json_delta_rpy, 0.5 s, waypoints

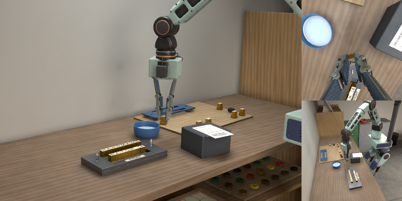R 470 277 915, 0 -1 -100, -84 -55 0, 14. Base. Camera -522 1166 1298, 74 -62 -25, -64 -77 2

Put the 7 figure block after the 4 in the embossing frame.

{"arm": {"position": {"x": -44.3, "y": 98.7, "z": -28.5}, "rotation": {"roll": 0.5, "pitch": 0.1, "yaw": -32.0}, "grip": 0.05}, "base": {"forward": -0.1, "left": 0.1, "turn_left": 0.0}}
